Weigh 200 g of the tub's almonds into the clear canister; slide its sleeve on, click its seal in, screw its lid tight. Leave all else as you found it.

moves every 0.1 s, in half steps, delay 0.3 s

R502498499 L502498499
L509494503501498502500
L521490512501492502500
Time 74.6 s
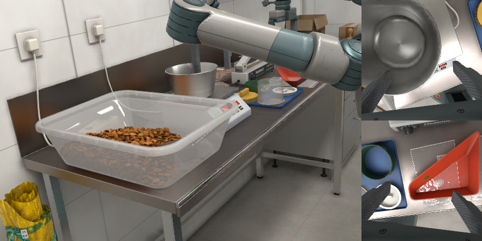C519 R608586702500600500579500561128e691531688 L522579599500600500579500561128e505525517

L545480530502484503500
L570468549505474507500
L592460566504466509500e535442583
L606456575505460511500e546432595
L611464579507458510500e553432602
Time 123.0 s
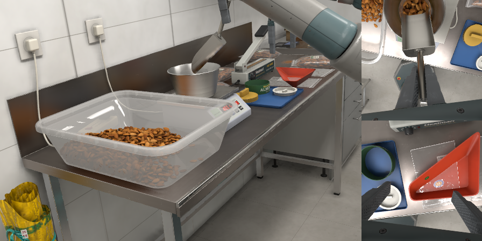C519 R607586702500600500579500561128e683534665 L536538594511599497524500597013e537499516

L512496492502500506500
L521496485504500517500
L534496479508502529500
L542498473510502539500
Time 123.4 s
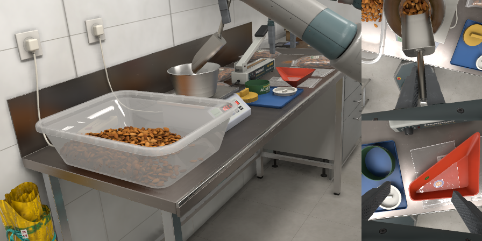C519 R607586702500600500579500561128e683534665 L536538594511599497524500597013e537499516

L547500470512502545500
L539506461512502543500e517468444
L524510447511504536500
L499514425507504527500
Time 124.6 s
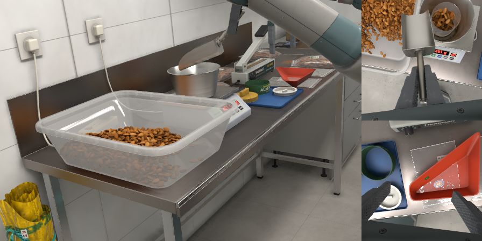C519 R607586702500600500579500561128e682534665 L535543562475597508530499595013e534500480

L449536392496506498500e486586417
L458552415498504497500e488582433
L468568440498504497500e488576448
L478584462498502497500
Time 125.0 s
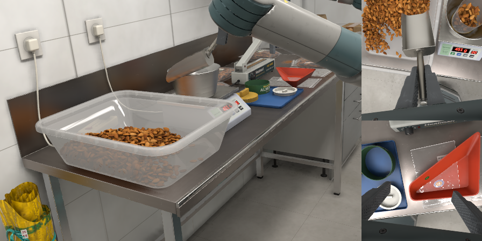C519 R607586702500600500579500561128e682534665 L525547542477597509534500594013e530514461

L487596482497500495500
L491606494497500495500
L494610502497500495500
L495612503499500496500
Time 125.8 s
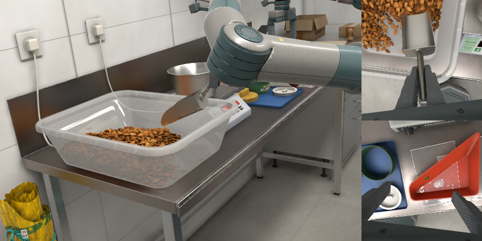C519 R607586702500600500579500561128e682534665 L518574533482598506535501593013e526536449

L475586510506500515500
L463572513511500526500
L454566517512500531500
L444564521513500533500
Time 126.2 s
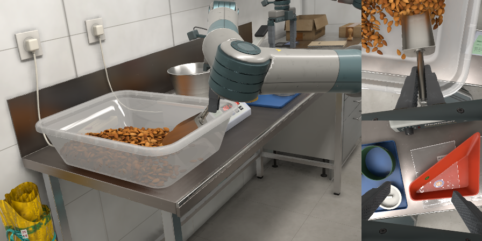C519 R607586702500600500579500561128e683534665 L515593533482598506535500594013e525544446

L438560523512500531500
L432550525511500526500
L424534528508500522500
L426514527506500515500
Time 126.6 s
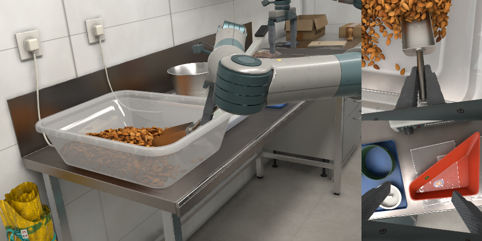C519 R607586702500600500579500561128e682534665 L508604536466593513535500594014e526550443

L434496524505500514500
L452474519506500515500
L475454510508500522500
L492434506510498525500
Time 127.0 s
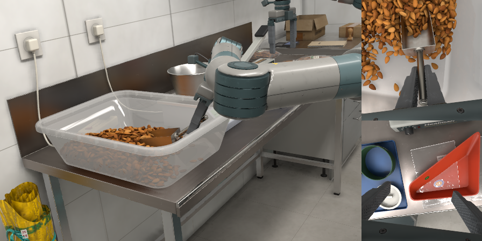C519 R607586702500600500579500561128e682534665 L497610540456588517536500593014e525553444

L501422502509498528500
L501414504510498529500
L500410507510498529500
L495404511509496528500
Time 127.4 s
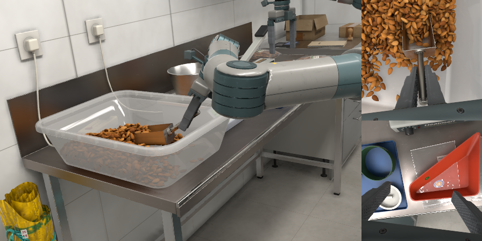C519 R607586702500600500579500561128e682534665 L493606542451585519536500593014e525552444

L489400512509496528500
L486398515509496528500
L484396516510494529500
L483400517509494528500e495464521
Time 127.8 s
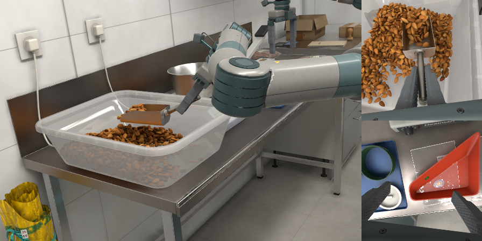C519 R607586702500600500579500561128e683534665 L492590543437575522534500594014e525551444

L484408516508494526500e496462522
L486424515508496522500
L490442510507498517500
L495462506
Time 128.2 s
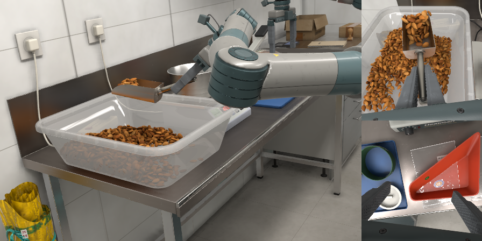C519 R607586702500600500579500561128e683534665 L489575546427564524531500595014e525547447

hold
L501488502501500504500
L503492501
L503494501501500504500
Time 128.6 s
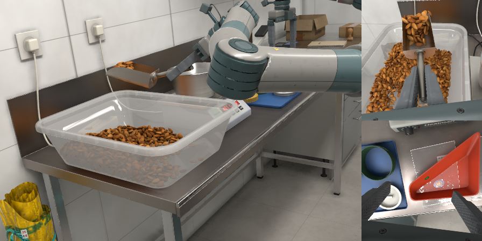C519 R607586702500600500579500561128e682534665 L487567547422557525530500595014e525543448

hold
hold
L503496498
hold
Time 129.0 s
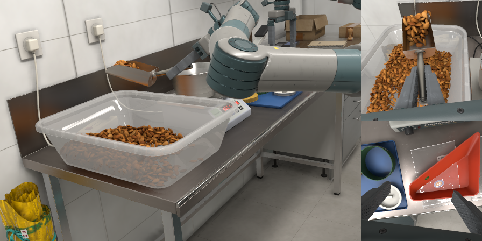C519 R607586702500600500579500561128e682534665 L487566548421557524530500595014e525543449

hold
hold
hold
hold
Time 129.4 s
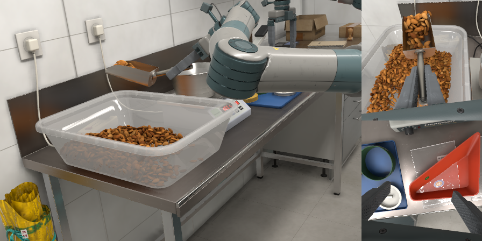C519 R607586702500600500579500561128e682534665 L487566547421556525530500595014e525543449

hold
hold
hold
L515494507
L530492518501498502500
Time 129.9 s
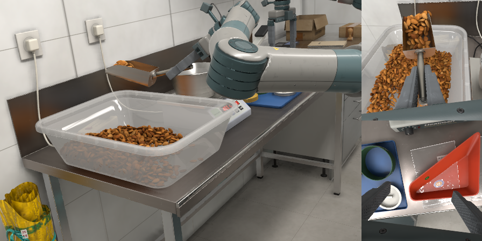C519 R607586702500600500579500561128e682534665 L487566547421556525530500595013e525543448

L558490535
L582486552501496502500
L604486566499496503500e487408611
L614484574499494503500e491396631
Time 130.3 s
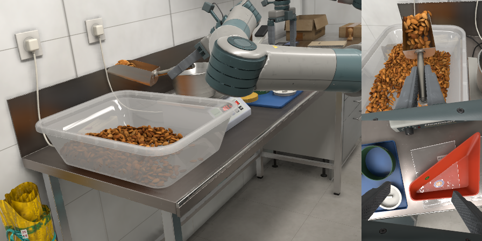C519 R607586702500600500579500561128e682534665 L488566548421556524530500596014e524542450

L620484575e501394643
L622486574500496500500e513398649
L624490574500496500500e531384651
L624494574e556370651
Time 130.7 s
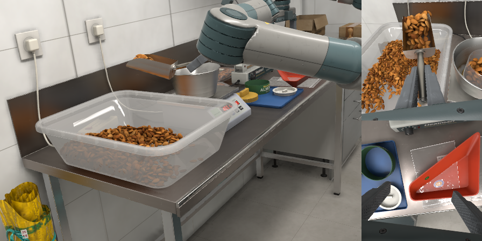C519 R607586702500600500579500561128e683534665 L504564559420556522526500596014e522529465

L624496574501498502500e572372650
L625498572e588376646
L623502568e589400643
L620504565500500500500e584424636
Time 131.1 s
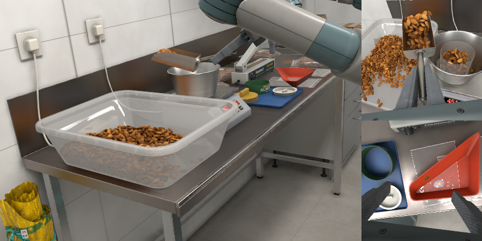C519 R607586702500600500579500561128e683534665 L521563569420557520524500597014e526511488

L609500559498500494500e570452615
L594496552496500488500e552470586
L573488539496500481500e527482542
L550482526496500473500e505496507
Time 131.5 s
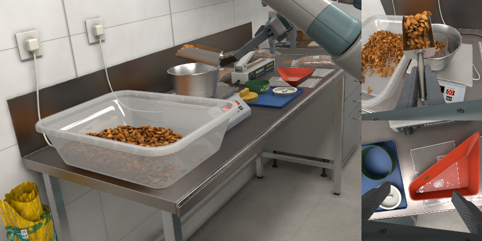C519 R607586702500600500579500561128e683534665 L542564582420557519523500597014e540493511

L527474515493500466500e483508475
L507470507492500460500e468518457
L495468503490502461500e464524455
L490472502493502466500e465524461
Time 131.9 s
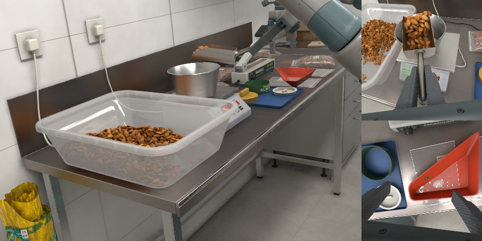C519 R607586702500600500579500561128e683534665 L554562589427567517523500597014e547489520

L490478502495502475500e475520474
L493484500496500483500e483514485
Le492508496
hold
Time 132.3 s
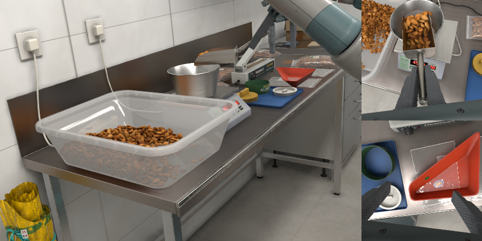C519 R607586702500600500579500561128e683534665 L553558590444582514524500597014e542492513

hold
hold
hold
hold
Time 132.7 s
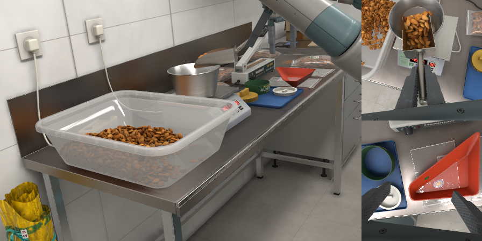C519 R607586702500600500579500561128e683534665 L553557590449585512524500597014e540494511

hold
L499498498
hold
hold
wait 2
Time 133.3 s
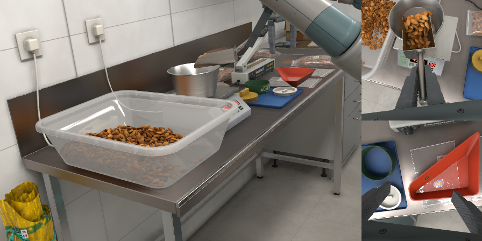C519 R607586702500600500579500561128e683534665 L552557590449585512524500597014e540494511

L467468506495500479500
L443448513492500464500
L470470506497500482500
L519516492506500515500
L549534486508500533500e525474522
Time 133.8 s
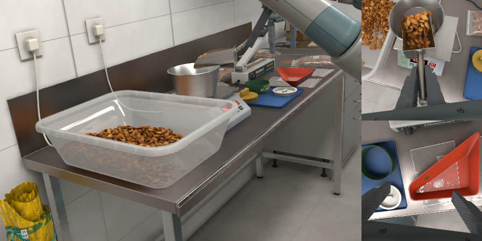C519 R607586702500600500579500561128e683534665 L552557590449585512524501597014e539494511

Le522478521
L521508495502500510500
hold
L499502498
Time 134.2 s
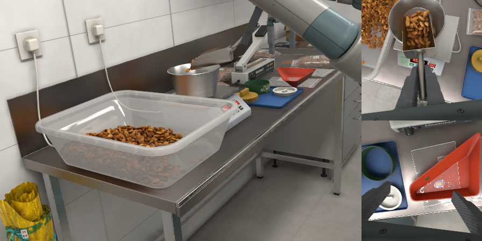C519 R606586702500600500579500561128e683534665 L550556590453587512524500597014e538495510

hold
hold
hold
hold
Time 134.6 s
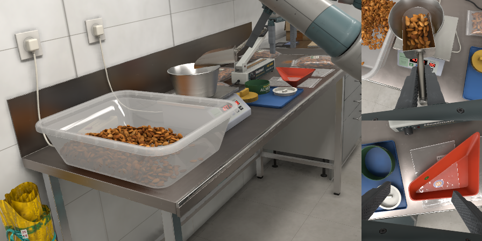C519 R607586702500600500579500561128e683534665 L552557590449585512524500597013e540494511

hold
hold
L469468507495500479500
L437438514489500456500
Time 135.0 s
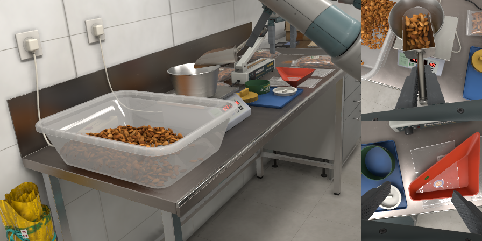C519 R607586702500600500579500561128e683534665 L552557590449585512524500597014e540494511

L446448510492500464500
L498500497502500503500e503498501
L550540485510500539500e528470519
L560540485510500542500e531468524
